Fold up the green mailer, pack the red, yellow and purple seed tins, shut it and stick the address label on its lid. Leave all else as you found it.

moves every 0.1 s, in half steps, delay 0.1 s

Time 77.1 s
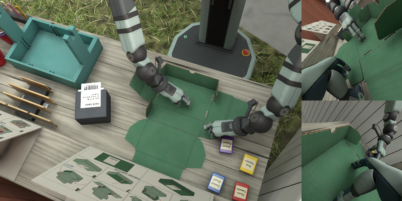C568 R497774358503600497588496453080t513489603i520590604m505591605r492534556e456680418 L532775325487599501599513495027t513488591i513434591m505463563r492466555e592689369

L468506509
L474506512
hold
Rt498511503m500501501
Lt502497499
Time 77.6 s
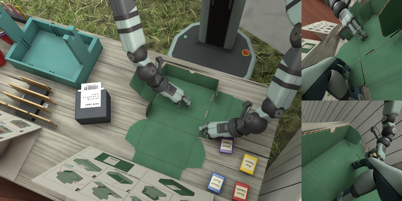C568 R497774358503600497588496453080t512488603i520590604m505590605r492534556e456680418 L528777325485599500599515496029t512490591i513434591m505463563r492466555e590692369

Rt499512503 L489504504
Rm500501501 L489492506t503496499
L489476506
L483464508t503495498
Rt498513503 L476460511t503495498
L470462514t503494498
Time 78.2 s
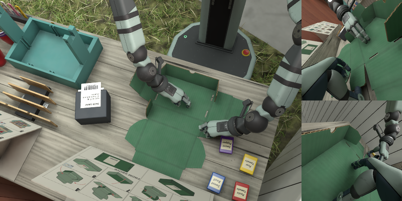C568 R497774358503600497588496453080t513488603i520590604m506590605r492534556e456680418 L527772325485599500599515496029t512490592i513434591m505463563r492466555e590688369

L465468517
Rt498513503 L459476520t503494498e494484501
Rt498513503 L457486520e490492501
Rm500500501 L459500520e484498502
Rt499513503 L461508519502500500500t502499500e476502500
